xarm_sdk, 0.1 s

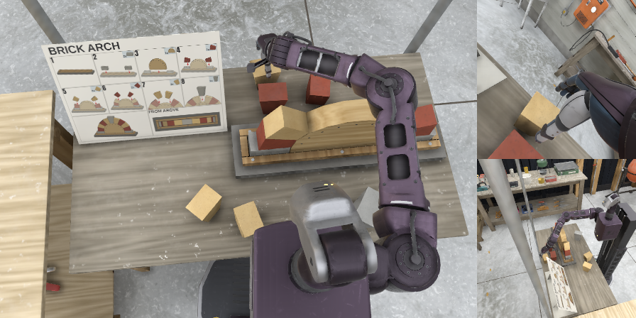R 625 49 880, 0 0 -100, 97 25 0, 76, tips 12 -5 105, 17 83 105, 3 83 106, -10 83 102, -23 83 88. Base. Camera 6 105 1873, 32 1 -95, 2 -100 0
arm.set_servo_cartesian([624.6, 48.9, 880.2, -179.9, -0.1, 104.7])
arm.set_gripper_position(798)
arm.move_thumb(12.4, -5.3, 104.8)
arm.move_index(17.4, 83.1, 105.4)
arm.move_middle(3.4, 83.0, 105.5)
arm.move_ring(-10.3, 83.4, 101.8)
arm.move_little(-23.5, 83.4, 88.2)
base.move(0.0, 0.0, 0.0)

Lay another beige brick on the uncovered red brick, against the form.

arm.set_servo_cartesian([624.6, 48.2, 872.6, -179.9, -0.1, 104.7])
arm.set_gripper_position(748)
arm.move_thumb(12.4, -1.3, 104.8)
arm.move_index(17.4, 79.1, 105.4)
arm.move_middle(3.4, 79.0, 105.5)
arm.move_ring(-10.3, 79.4, 101.8)
arm.move_little(-23.5, 80.4, 89.2)
base.move(-0.1, 0.1, 0.0)
